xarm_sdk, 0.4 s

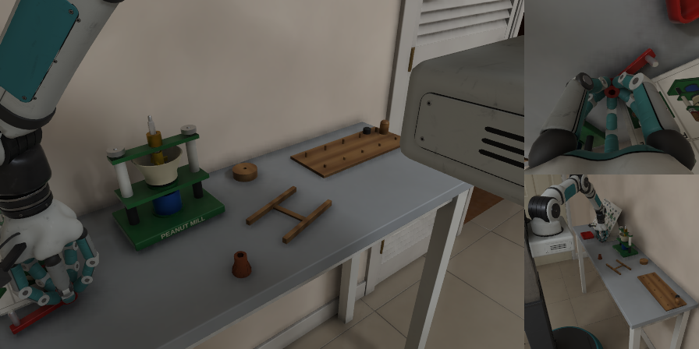R 497 503 880, 0 0 -100, 100 9 0, 18, tips 0 -16 147, 15 -5 146, 10 14 146, -10 15 146, -17 -5 146. Base. Camera -6 458 1288, 74 -46 -49, -55 -83 -4
arm.set_servo_cartesian([496.9, 502.7, 880.4, 179.9, 0.0, 95.1])
arm.set_gripper_position(97)
arm.move_thumb(0.0, -15.9, 146.7)
arm.move_index(15.5, -5.1, 146.4)
arm.move_middle(10.3, 13.9, 146.5)
arm.move_ring(-10.3, 14.8, 146.0)
arm.move_little(-16.7, -5.1, 146.4)
base.move(0.0, 0.0, 0.0)

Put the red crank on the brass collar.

arm.set_servo_cartesian([506.8, 487.4, 940.6, 180.2, -0.3, 118.6])
arm.set_gripper_position(18)
arm.move_thumb(0.0, -2.1, 139.0)
arm.move_index(-1.1, 0.4, 136.2)
arm.move_middle(-1.0, -1.1, 135.9)
arm.move_ring(-1.1, -1.0, 135.2)
arm.move_little(1.6, 0.1, 135.8)
base.move(0.0, 0.1, 0.0)
